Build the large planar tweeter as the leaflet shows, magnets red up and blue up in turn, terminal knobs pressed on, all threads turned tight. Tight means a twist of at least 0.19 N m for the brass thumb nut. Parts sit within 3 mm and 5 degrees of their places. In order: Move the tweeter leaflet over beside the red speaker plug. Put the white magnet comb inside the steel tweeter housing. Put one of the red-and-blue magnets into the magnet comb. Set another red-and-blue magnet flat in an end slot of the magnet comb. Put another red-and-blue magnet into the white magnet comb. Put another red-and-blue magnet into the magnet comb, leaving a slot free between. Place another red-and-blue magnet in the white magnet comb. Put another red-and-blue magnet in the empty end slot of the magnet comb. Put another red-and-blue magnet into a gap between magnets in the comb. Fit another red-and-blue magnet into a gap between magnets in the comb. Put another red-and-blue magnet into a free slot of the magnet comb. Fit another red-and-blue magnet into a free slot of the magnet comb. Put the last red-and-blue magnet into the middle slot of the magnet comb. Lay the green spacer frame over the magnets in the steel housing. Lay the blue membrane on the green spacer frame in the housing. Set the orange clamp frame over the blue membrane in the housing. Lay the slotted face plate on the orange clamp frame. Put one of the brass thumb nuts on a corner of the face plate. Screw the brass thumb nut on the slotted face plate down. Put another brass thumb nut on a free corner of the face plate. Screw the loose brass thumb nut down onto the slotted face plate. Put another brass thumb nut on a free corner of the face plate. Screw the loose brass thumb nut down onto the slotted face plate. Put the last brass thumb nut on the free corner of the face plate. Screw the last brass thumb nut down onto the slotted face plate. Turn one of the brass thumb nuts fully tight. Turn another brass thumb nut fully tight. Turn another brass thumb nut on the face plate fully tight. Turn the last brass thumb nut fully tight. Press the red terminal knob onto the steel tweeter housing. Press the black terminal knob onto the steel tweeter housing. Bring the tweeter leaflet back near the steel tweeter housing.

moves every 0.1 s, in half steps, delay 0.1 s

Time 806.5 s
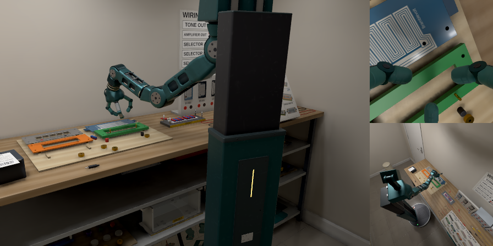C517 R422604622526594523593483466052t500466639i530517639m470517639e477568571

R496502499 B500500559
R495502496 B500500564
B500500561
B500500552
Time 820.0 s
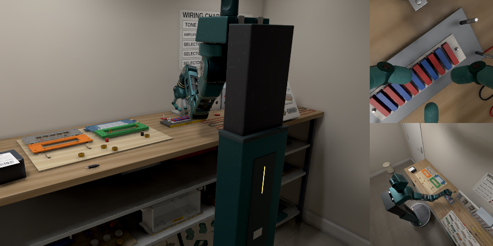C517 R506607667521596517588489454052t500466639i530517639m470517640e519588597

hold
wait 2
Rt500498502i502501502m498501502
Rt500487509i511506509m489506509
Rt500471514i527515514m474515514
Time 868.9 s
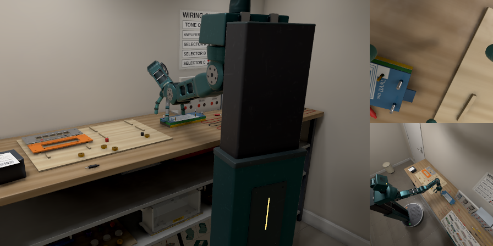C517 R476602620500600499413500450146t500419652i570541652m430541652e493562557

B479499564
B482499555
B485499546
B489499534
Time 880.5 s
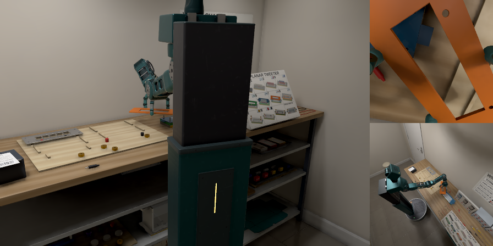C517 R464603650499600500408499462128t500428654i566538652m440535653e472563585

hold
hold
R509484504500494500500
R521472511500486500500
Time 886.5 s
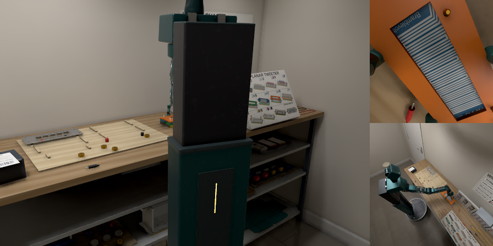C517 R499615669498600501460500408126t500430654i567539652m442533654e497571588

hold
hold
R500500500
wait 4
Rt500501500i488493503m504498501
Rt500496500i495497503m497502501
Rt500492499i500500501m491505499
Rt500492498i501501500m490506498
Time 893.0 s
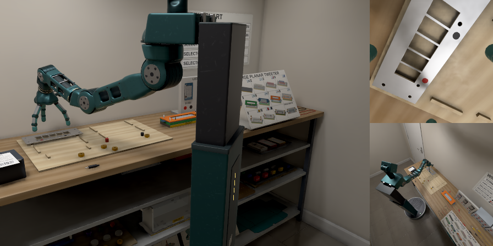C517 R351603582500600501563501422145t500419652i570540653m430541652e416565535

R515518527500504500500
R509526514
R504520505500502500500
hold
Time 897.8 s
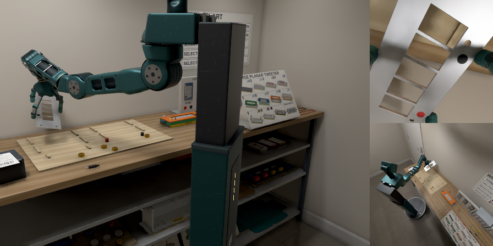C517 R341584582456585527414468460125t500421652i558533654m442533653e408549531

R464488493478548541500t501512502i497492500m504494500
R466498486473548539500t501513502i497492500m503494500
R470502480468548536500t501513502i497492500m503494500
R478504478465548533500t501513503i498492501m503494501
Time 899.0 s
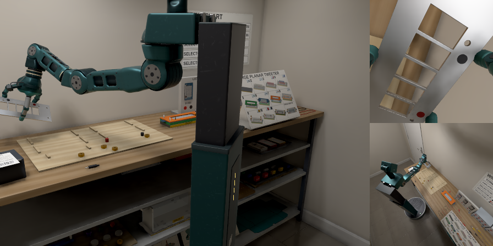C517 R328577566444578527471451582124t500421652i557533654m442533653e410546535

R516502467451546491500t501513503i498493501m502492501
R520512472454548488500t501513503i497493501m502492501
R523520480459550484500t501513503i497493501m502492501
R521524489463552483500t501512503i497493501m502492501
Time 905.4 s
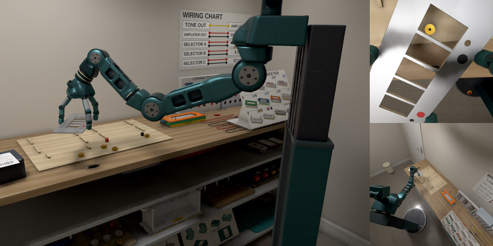C517 R409582534499600500600501502125t500421653i558533654m442533653e478565520

Rt501512503i497493501m502492501 B500500423
R502498501t501513502i497493500m502492500 B500500420
R503498501t501513502i497493500m502492500 B500500418
Rt501513502i497493500m502492500 B500500418
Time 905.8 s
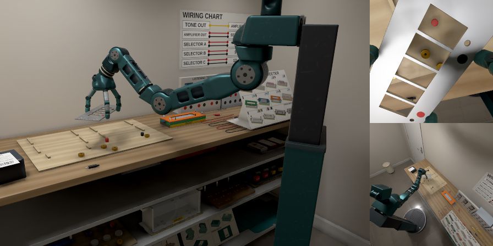C517 R424582572499600500597501478125t500421652i557533654m442533653e487565542

Rt501512502i497493501m502492501 B500500417
Rt501512502i497493501m502492501 B500500417
Rt501513503i497493501m502492501 B500500419
Rt501513503i497493501m502492501 B500500421
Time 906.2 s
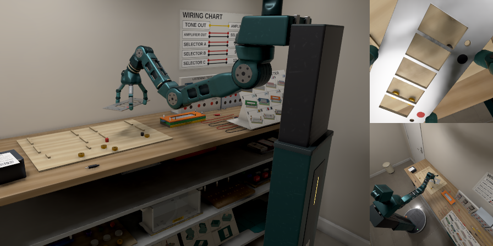C517 R448582606499600500589501454125t500421652i557533654m442533653e502565562

Rt501513503i497493501m502492501 B500500423
Rt501512503i497493501m502492501 B500500427
Rt501512502i497493500m502492500 B499500431
Rt501513502i497493500m502492500 B499500437
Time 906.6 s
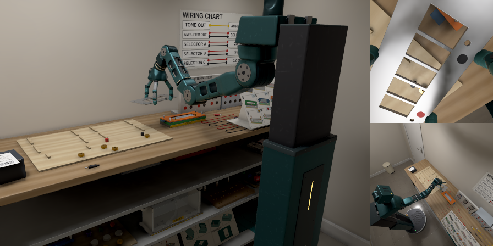C517 R476582631499600500577501436125t500421653i557533654m442533654e519565576

Rt501513502i497493500m502492500 B500500442
R500498497t501513503i497493501m502492501 B500500448
Rt501512503i497493501m502492501 B500500454
Rt501512503i497493501m502492501 B500500461
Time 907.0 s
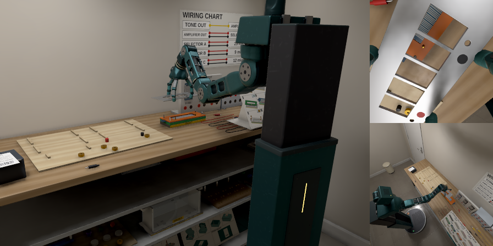C517 R500582645499600500565501424125t500421653i558533654m442533653e533565583

R498498499t501513502i497493501m502492501 B500500468
Rt501513502i497493501m502492501 B500500476
Rt501513502i497493501m502492501 B500500484
R496498498t501512503i497493501m502492501 B500500493
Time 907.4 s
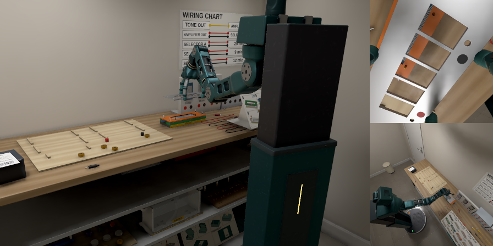C517 R512582650499600501559501419125t500421652i558533654m442534654e540565586

Rt501512502i497493500m502492500
Rt501512502i497493500m502492500
Rt501513502i497493500m502492500
Rt501513503i497493501m502492501
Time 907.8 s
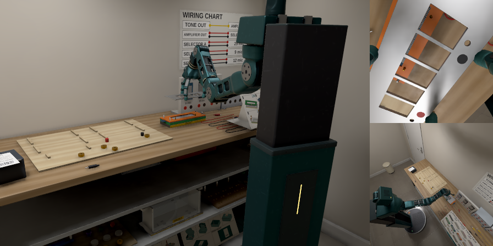C517 R512582650499600501559501419124t500421652i557533654m442533653e540565586

Rt501513503i497493501m502492501
Rt501512503i497493501m502492501
Rt501513503i497493501m502492501
Rt501513503i497493501m502492501
Rt501513502i497493500m502492500
Rt501513502i497493500m502492500
R492498514t501513502i497493500m502492500
R478498536t501513503i497493501m502492501
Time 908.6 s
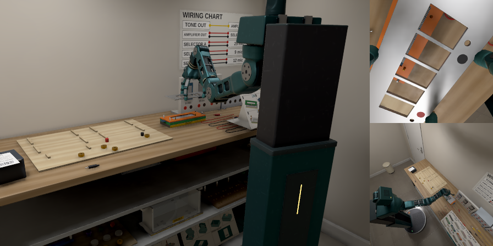C517 R512583651499600501559501419125t500421652i557533653m442533653e540564587

R471522546500498500500t501512503i497493501m502492501
R474560543t501512503i497493501m502492501
R483574530t501513503i497493501m502492501
R492562514t501513502i497493501m502492501
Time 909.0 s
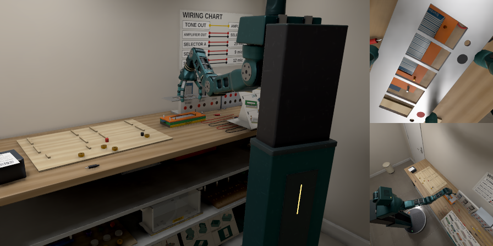C517 R506591660500600500559500420125t500421653i557533654m442533653e538559588

R498540504t501513502i497493501m502492501
Rt501513502i497493500m502492500
R501502498t501512502i497493500m502492500
Rt501512502i497493500m502492500
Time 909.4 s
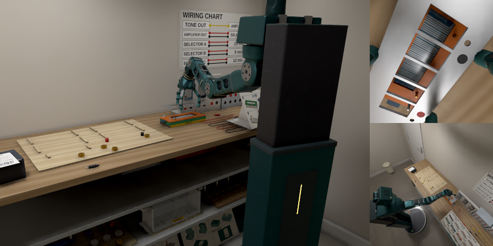C517 R506598661499600500559501420124t500421652i557533654m442533653e538561587

Rt501513503i497493501m502492501
R498512499t501513503i497493501m502492501
R496534498501500498500t501513503i497493501m502492501
R497546497t501513503i497493501m502492501
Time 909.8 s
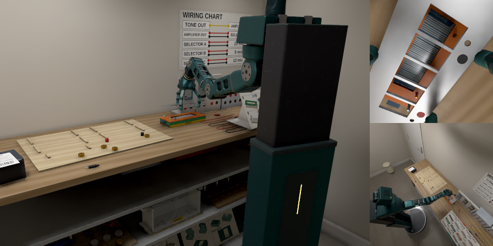C517 R506600661500600500559501420125t500421652i557533654m442533653e538563587

R497542497501498498500t501513503i497493501m502492501
R498528499t501513503i497493501m502492501
R500510500500500500500t501512502i497493500m502492500
Rt501512502i497493500m502492500
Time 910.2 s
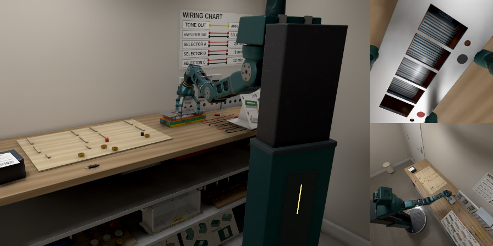C517 R505608660501600500560500420125t500421653i558533654m442533654e538565586

Rt501513502i497493500m502492500
Rt501513502i498493501m502492501
R501500498t501513502i497493501m502492501
R501502498t501512503i497493501m502492501
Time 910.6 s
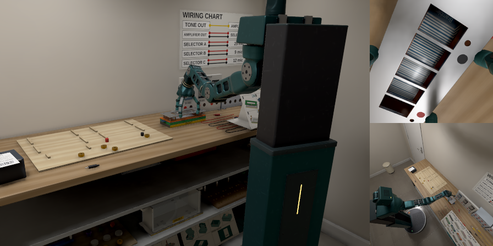C517 R505608660501600500560500420125t500421652i558533654m442534653e538566586

R500504500t501512503i497493501m502492501
R500502500t501512503i497493501m502492501
R500502500t501513503i497493501m502492501
Rt501513502i497493500m502492500
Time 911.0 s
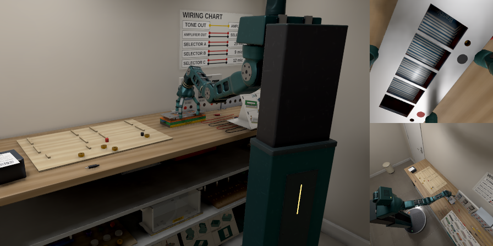C517 R505609660501600500560500420125t500421653i557533654m442533654e538566585

R500502500t501513502i497493500m502492500
R500502500t501513502i497493500m502492500
R500504500t501512503i497493501m502492501
R500506500t501512503i497493501m502492501
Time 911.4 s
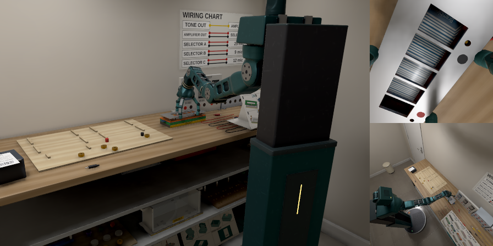C517 R505610660501600500560500420125t500421652i558533653m442533653e538566585

R501510498t501512503i497493501m502492501
R500510500t501513502i497493501m502492501
R500508500t501513502i497493501m502492501
R500508500t501513502i497493500m502492500
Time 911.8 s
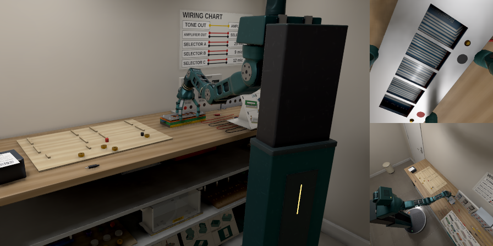C517 R505613660501600500560500420125t500421653i558533654m442533654e538567585

R500510500t501512502i497493500m502492500
R500508500t501512503i497493501m502492501
Rt501512503i497493501m502492501
Rt501512503i497493501m502492501
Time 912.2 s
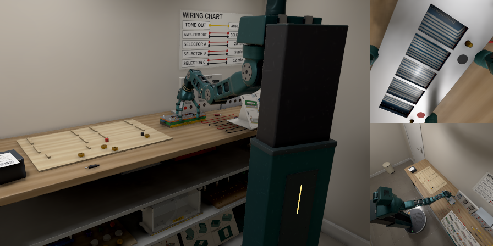C517 R505614660501600501560500420125t500421652i558533654m442533653e538567585

R500506500t501513503i497493501m502492501
Rt501512502i497493501m502492501
R499500502500500500500t501512502i497493501m502492501
Rt501512502i497493501m502492501
Rt501512503i497493501m502492501
R500500500t501512503i497493501m502492501
R500502500t501508502i498495501m502495501
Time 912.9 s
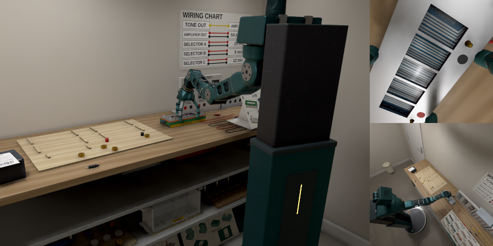C517 R505614660501600501560500420125t500421653i558533654m442534654e538567585

Rt500502500i500499500m500499500
Rt500499500i501500500m499500500
Rt500499500i501501500m499501500
Rt500499500i502501500m498501500
Rt500498500i503502500m497502500
Rt500496500i508504500m492504500
Rt500499500i509505499m491505499
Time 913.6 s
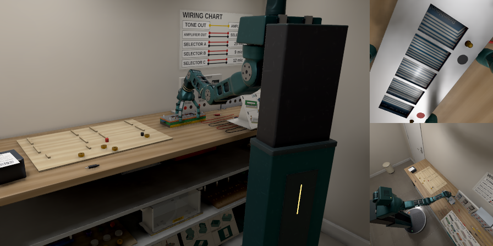C517 R505614660501600501560500420135t500417652i562536654m437536654e538567585

Rt500503500m494503499
hold
Rt500503500
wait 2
R494478493498498499500i498499500m503498500
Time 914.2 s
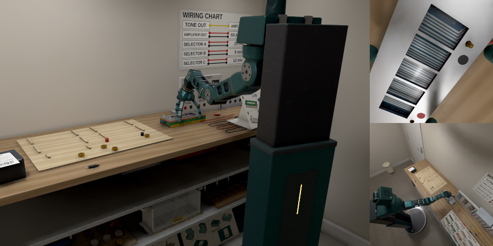C517 R505614660501600501560500420142t500420652i569540653m431540653e538567585

R487456479498492499500i493496500m508496500
R467454451500478500500i491495500m510494500
R446468424500464500500i491495499m509495499
R435482408498456499500i491495499m509495499
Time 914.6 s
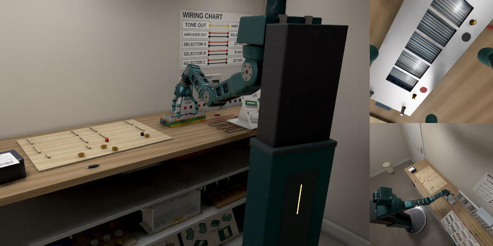C517 R498605650500600501572500430127t500421652i559534653m442534653e535572581

R433492405498456499500i491495500m510494500
R433498405498456499500i490494500m511494500
R433500405498454499500i489494500m511494500
R433502405497454501500i490494500m511494500
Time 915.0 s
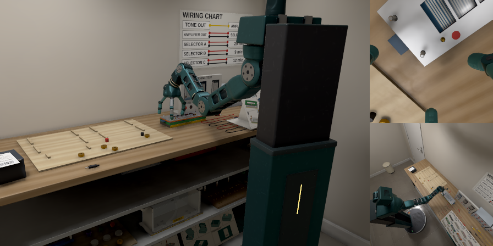C517 R484604630501600501591500458108t500421652i548527653m454527652e529579573

R433502405497454501500i490494500m511494500
R433502405498456499500i490494500m510494500
R434504406498456499500i490494500m510494500
R435512408497456501500i489494500m510494500
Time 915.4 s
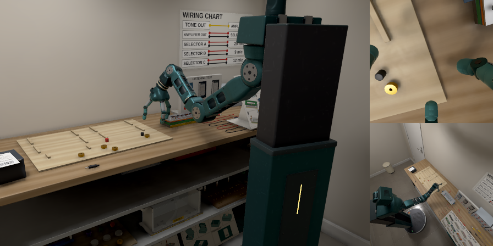C517 R469605609501600501600499491090t500420652i536521653m466520652e522583564

R439518414497460501500i489494500m510494500
R456528437499472502500t500505501i496498500m503498500
R475532463500482500500t500519501i496498499m503498499
R489520484t500513500i498499500m502499500
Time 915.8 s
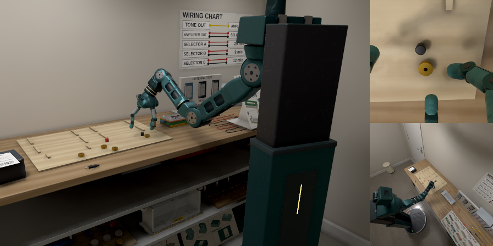C517 R459610595500600501599499514072t500428653i527516652m474515652e518586558

Rt500513499i496498500m503498500
Rt500511499
Rt500515500
Rt500513500
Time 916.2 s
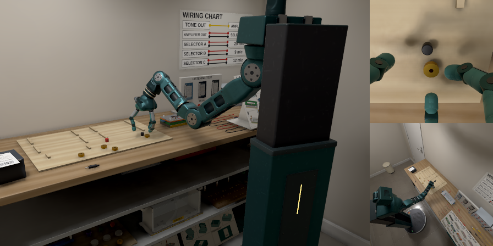C517 R459611594500600501599500514056t500446652i524514652m477513652e518586557

Rt500512500
Rt500512500
Rt500512500
Rt500512500
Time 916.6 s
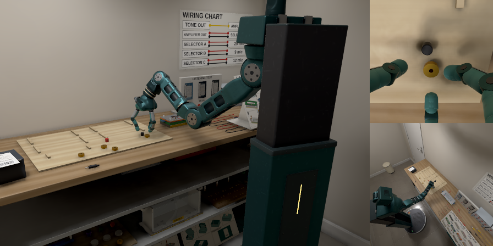C517 R459611594500600501599500514045t500462652i523513652m477513652e518586557

Rt500512500
Rt500502499i496497499m504498499
Rt500501500i499500500m500500501
R500504500t500501500i499500500m501500500
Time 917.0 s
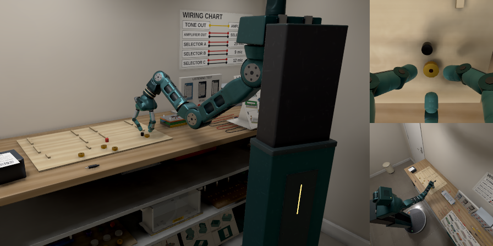C517 R459611594500600501599500514037t500469652i521512652m479512652e518586557

R500518500t500507499i496498498m504498498
R500532500t500501500i501501500m499500500
R500536500497500501500t500501500i499500500m501499500
R500532500t500500501i503502501m497502501
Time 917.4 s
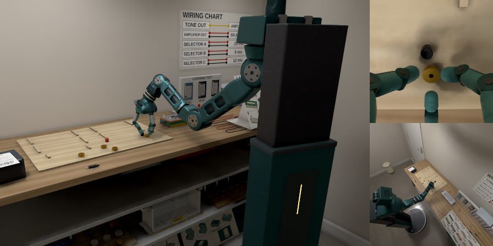C517 R459617594500600500599500514034t500473652i521512652m479512652e519588556

R500520500
hold
hold
Rt500503500i498499500m502499500
Rt500508500i493496500m507496500
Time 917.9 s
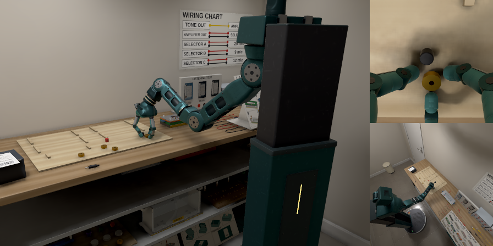C517 R459619594500600499599500514036t500474653i523513652m477513652e520589556

Rt500511500i490494500m510494500
Rt500502499i498499499m502499499
Rt500505498i494496497m506496497
Rt500509495i489494494m510494494
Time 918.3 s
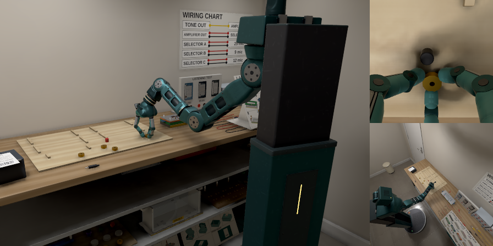C517 R459619594500600499599500514022t500481652i517510652m483510652e520589556

Rt500510496i488493494m512493494
hold
hold
R500472500
